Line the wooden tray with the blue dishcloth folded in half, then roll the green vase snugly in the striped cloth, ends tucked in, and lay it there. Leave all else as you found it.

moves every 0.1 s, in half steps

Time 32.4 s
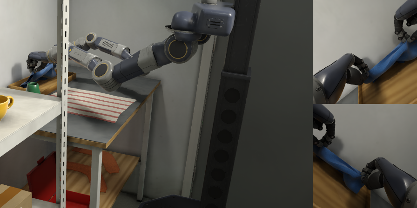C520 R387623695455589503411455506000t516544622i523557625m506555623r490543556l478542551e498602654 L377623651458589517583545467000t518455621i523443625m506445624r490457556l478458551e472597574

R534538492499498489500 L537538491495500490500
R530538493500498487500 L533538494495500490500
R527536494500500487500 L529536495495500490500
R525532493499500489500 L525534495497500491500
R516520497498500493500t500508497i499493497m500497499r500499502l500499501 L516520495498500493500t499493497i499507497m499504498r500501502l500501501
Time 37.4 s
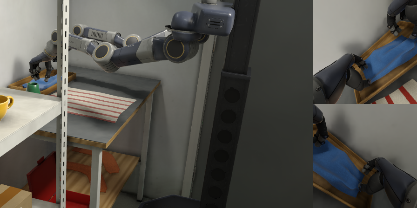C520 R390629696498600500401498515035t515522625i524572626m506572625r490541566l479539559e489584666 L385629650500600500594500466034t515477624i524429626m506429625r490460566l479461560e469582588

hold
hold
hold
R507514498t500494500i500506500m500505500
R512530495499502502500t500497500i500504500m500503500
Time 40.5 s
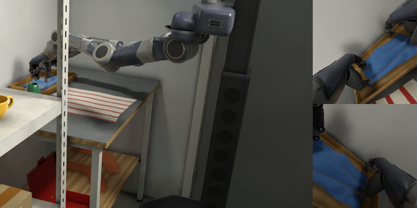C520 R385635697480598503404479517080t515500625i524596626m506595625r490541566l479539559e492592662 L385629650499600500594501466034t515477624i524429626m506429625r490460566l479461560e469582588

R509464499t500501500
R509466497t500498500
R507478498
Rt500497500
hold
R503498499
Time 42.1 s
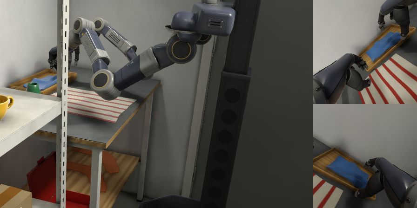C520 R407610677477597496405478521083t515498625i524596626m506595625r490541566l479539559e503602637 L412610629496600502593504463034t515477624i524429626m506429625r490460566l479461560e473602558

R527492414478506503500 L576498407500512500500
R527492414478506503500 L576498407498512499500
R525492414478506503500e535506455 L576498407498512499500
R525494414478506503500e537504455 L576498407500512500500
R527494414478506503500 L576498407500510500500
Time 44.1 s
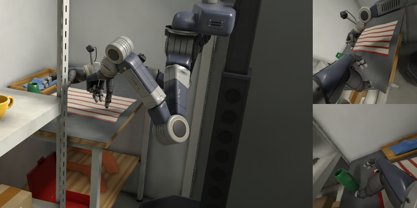C520 R417617588452550428417501556083t515498625i524596626m506595625r490541566l479539559e540609610 L471610544500600500559500419043t514482624i524424626m506424625r490460566l479461560e531618514

hold
hold
Rt500498500i499503500m500501500r500499504l500500501
Rt500494499i498506499m499505500r499499521l501497511
Rt500492499i498508499m498508500r497523549l499507536
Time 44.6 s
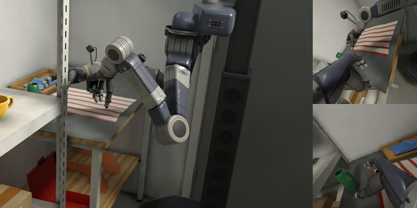C520 R417617588452550428417500556087t515496625i523599626m506597625r490539573l479538563e540609610 L471610544500600500559500419043t514482624i524424626m506424625r490460566l479461560e531618514

Rt500492499i498507499m498509500r496553550l495538547
Rr498564530l491565529
Rr500539507l494555506
Rr501516498
Rr500507498l500509495
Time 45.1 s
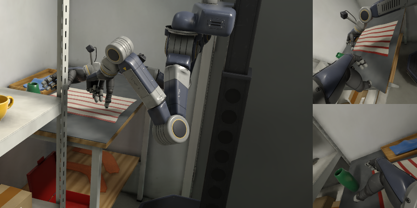C520 R417617588452550428417500556096t515488623i521604625m504606625r487602622l472601604e540609610 L471610544500600500559500419043t514482624i524424626m506424625r490460566l479461560e531618514

R498504493t500505501i500496501m500495500r500500499l501500500
R486514479499500502500l500499501
R477520467t500509501i500497500m500495500r500495500l500494503
R475522465m500495500r500495500l500498501
R477518466t500506500i501497498m500495500r500495500l500498501
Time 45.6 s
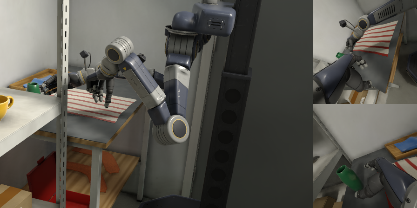C520 R411622580452550428417500556084t515498624i520596627m504599625r487598621l472599605e537606608 L471610544500600500559500419043t514482624i524424626m506424625r490460566l479461560e531618514

R477514466500502500500i501499499m500495500r500495500
R479508466t500503500i500506498m500499500r500498500l500497501
R481506469t500510501i500502500m500496500r500498500l500497502
R480504471t500501501i500501500m499500500
R480504471t500506501i500495501m500498500
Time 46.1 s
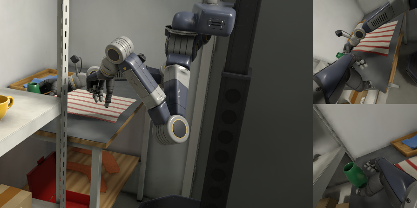C520 R406625572451550428417500556075t515505625i521597626m504594625r487594621l472596607e530598605 L471610544500600500559500419043t514482624i524424626m506424625r490460566l479461560e531618514

R484500476t500495499i500496499
R495498488i500497499m500499500
hold
Rt500498500
Rt500506500i500494500m500495500r500495500l501494502
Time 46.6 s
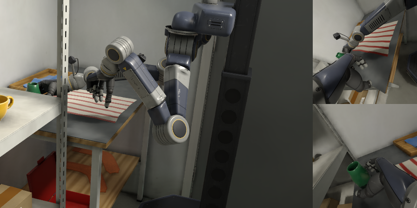C520 R403625568451550428417500556078t515500624i521593625m504594625r487594621l472595607e527594604 L471610544500600500559500419043t514482624i524424626m506424625r490460566l479461560e531618514

Rt500506500
Ri500495500m500495500r500495500
Rt500503500i500498500m500499500r500497500
Rt500510500i500494500m500497500r500493500l500495500
Rt500505500m500495500r500495500l500494500
Rt500505500i500495500m500495500r500495500l500495500
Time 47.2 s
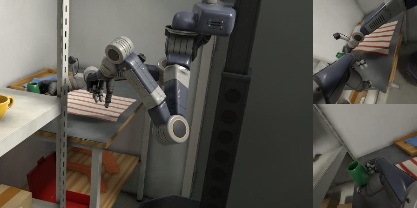C520 R403625568451550428417500556058t515512624i521583625m504586625r488584621l473585609e527594604 L471610544500600500559500419043t514482624i524424626m506424625r490460566l479461560e531618514

Rt500497500i500497500m500495500r500497500
Rt500503500m500499500r500495500l500496500
Rt501513499i500494500m500498500
Rt501523497i500489499m500496499
Rt501522497i500488499
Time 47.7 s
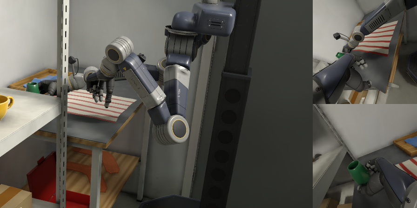C520 R403625568451550428417500556051t515515624i521581625m504582625r488578621l473580609e527594604 L471610544500600500559500419043t514482624i524424626m506424625r490460566l479461560e531618514

Rt502522496i499485498m500495499
Rt502525494i499482497m500491498r500497500l500499500
Ri499481497r500496500l500497500
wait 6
R503498503 L503500503
hold
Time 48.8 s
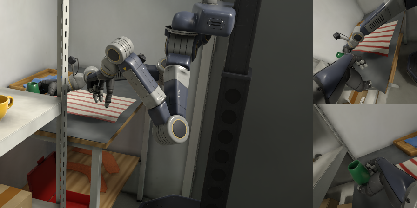C520 R403625568451550428417500556050t515516624i521580625m504581625r487577622l473577609e527594604 L471610544500600500559500419043t514482624i524424626m506424625r490460566l479461560e531618514

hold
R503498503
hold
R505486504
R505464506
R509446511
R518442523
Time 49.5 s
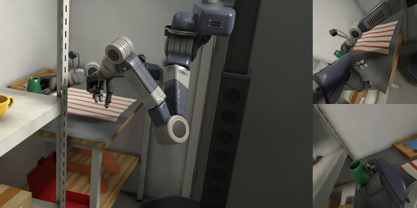C520 R404619570451550429418500557049t515516624i521580625m504580625r487577622l473577609e529593603 L471611544500600500559500419043t514482624i524424626m506424625r490460566l479461560e531618514

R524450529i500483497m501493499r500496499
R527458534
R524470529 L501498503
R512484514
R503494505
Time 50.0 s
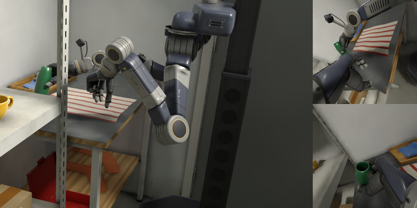C520 R409610576451550429417500556049t515516624i521578625m504580625r487576621l473577609e534596602 L471610544500600500559500419043t514482624i524424626m506424625r490460566l479461560e531618514

R501498503
hold
R508498509508496501500
R518496523525488502500
R525496533539482502500
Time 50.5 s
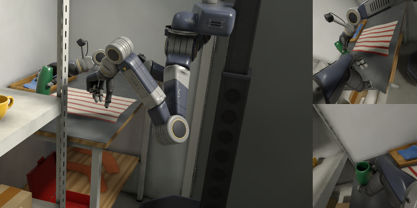C520 R411610578454556431415495553049t515516624i521578625m504580625r487576621l473577609e534598603 L471610544500600500559500419043t514482624i524424626m506424625r490460566l479461560e531618514

R528496536548478501500
R528496536550478501500e496514511
R527496534550478501500e497512510
R526498529550476501500e494512511
R526498529550478501500
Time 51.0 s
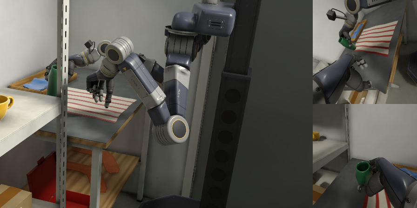C520 R418611589465583456407475526048t515516624i521578625m504580625r487576621l473577609e534603607 L471610544500600500559500419043t514482624i524424626m506424625r490460566l479461560e531618514

R526498529548478501500
R526500529549478499500
R526500529551478499500
R527500527550478501500
R528500526548478501500t500525495m500493499r501497500e503512509
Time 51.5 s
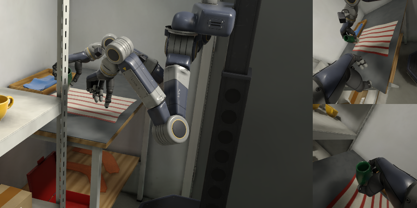C520 R425612598470595494405470491048t516516624i521578625m504580625r487576621l473577609e534607611 L471610544500600500559500419043t514482624i524424626m506424625r490460566l479461560e531618514

R527500527548478501500e504510508
R529502528550476501500
R528504530550478501500
R530506531550478501500
R533508534551478499500
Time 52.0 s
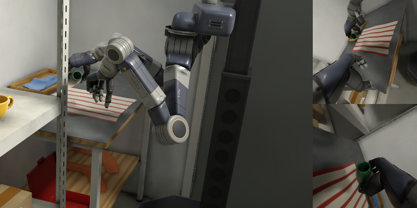C520 R433613608466588532411481459048t515516624i522578625m504580625r487576622l473577609e536613615 L471610544500600500559500419043t514482624i524424626m506424625r490460566l479461560e531618514

R540518538549478499500
R548530547546480500500
R552542548535484501500e549548551
R549554543519492500500e551544556
R538550531e539534548
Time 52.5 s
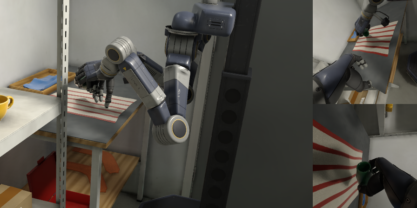C520 R445622620459572556419500441048t515516624i522578625m504580625r487576622l473577609e547625628 L471610544500600500559500419043t514482624i524424626m506424625r490460566l479461560e531618514

R519526514
hold
hold
Rr501496499
hold
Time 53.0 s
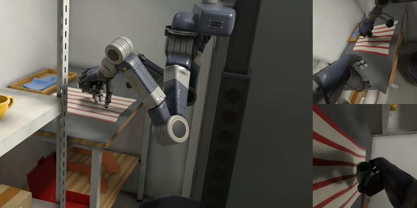C520 R447626622460572556419500441048t515516624i522578625m504580625r488576622l473577609e549627631 L471610544500600500559500419043t514482624i524424626m506424625r490460566l479461560e531618514

R503500503
R503512503501500503500
R504526501503500503500
R502532501503500503500
R502534501503500503500
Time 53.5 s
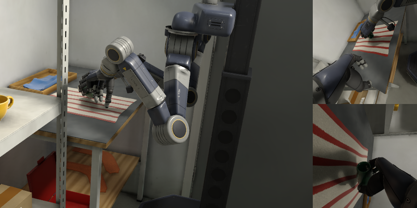C520 R447631622459571557419500441048t515516624i522578625m504580625r488576622l473577609e551629635 L471610544500600500559500419043t514482624i524424626m506424625r490460566l479461560e531618514

R504532501503500503500
R504532501503500503500t500521496i499488498m500494499r501497499
R501520503t500508499i499496500m500498500r500499500
R502506501t500499500i500501500m500501500r500501500l500501500
Rt500498500i500502500m500502500r500502500l500502500
